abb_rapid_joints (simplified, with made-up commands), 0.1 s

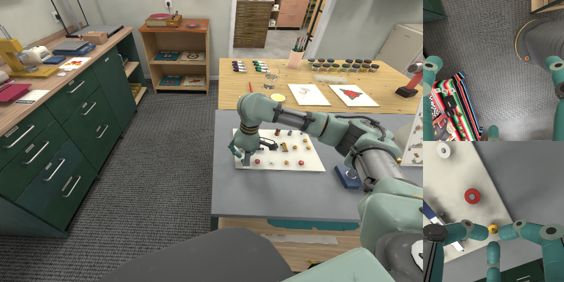R joints 65 49 -69 104 114 -117 -11, 479 -277 31, 0 -1 -100, -20 98 -1, 15, tips 0 -16 132, 14 8 132, -13 8 132. L joints 3 135 5 100 -79 109 -115, 336 444 397, 0 0 -100, 0 -100 0, 142, tips 0 82 147, 71 -41 147, -71 -41 147. Torso joints 409. Base. Head -18 45. Camera 102 -25 567, 67 -22 -71, -31 -95 0
T_ROB_R: MoveAbsJ [64.8,49.1,-69.4,104.1,113.5,-116.9,-11.1], v10, fine, tool0;
T_ROB_R: g_MoveTo 15.4;
T_ROB_R: Set_thumb [0.0,-15.8,132.4];
T_ROB_R: Set_index [13.9,7.7,132.2];
T_ROB_R: Set_middle [-13.4,7.7,132.3];
T_ROB_L: MoveAbsJ [3.5,134.8,4.9,100.0,-79.5,109.1,-114.5], v10, fine, tool0;
T_ROB_L: g_MoveTo 142.1;
T_ROB_L: Set_thumb [0.0,82.0,146.6];
T_ROB_L: Set_index [71.1,-41.0,146.5];
T_ROB_L: Set_middle [-71.1,-41.1,146.5];
Set_torso [409.4];
Set_base [0.0,0.0,0.0];
Set_head [-18.1,45.0];

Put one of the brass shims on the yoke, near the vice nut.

T_ROB_R: MoveAbsJ [63.5,49.2,-68.8,104.1,111.8,-115.7,-12.1], v60, fine, tool0;
T_ROB_R: g_MoveTo 15.7;
T_ROB_R: Set_thumb [0.0,-16.0,132.6];
T_ROB_R: Set_index [14.2,7.8,132.4];
T_ROB_R: Set_middle [-12.9,7.6,132.0];
Set_base [0.1,0.1,0.0];
Set_head [-18.0,45.0];
